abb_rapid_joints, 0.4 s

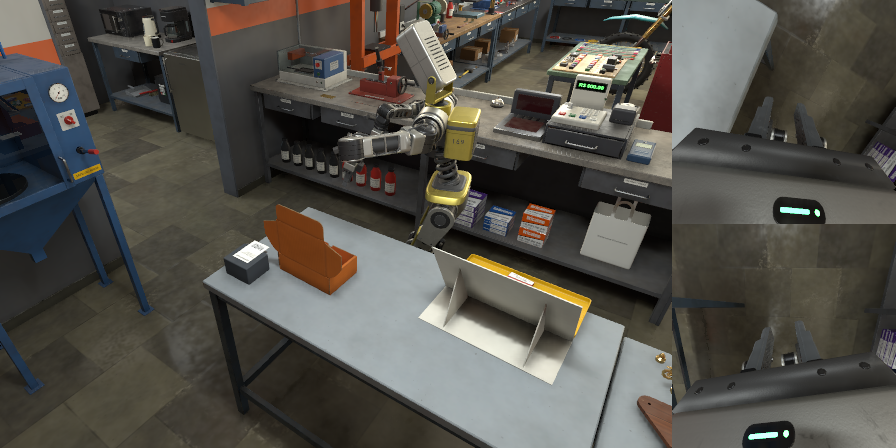R joints 45 49 -56 134 50 -101 69, 368 -176 938, 31 0 -95, -1 -100 0, 31. L joints 100 51 -116 133 63 -71 88, 370 174 937, 31 0 -95, 0 -100 0, 31. Torso joints 446. Base. Camera -251 1789 1883, 32 -76 -56, -93 -37 -3
T_ROB_R: MoveAbsJ [45.2,49.1,-56.1,134.0,49.9,-100.9,69.2], vmax, fine, tool0;
T_ROB_R: g_MoveTo 31.2;
T_ROB_L: MoveAbsJ [99.5,51.1,-115.8,133.4,62.6,-71.3,88.1], vmax, fine, tool0;
T_ROB_L: g_MoveTo 31.1;
Set_torso [445.6];
Set_base [0.0,0.0,0.0];

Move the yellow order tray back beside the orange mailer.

T_ROB_R: MoveAbsJ [45.3,48.8,-56.2,133.9,49.9,-101.1,69.2], vmax, fine, tool0;
T_ROB_L: MoveAbsJ [99.6,51.3,-115.8,133.4,62.6,-71.2,87.9], vmax, fine, tool0;
Set_base [-18.5,0.9,-6.4];
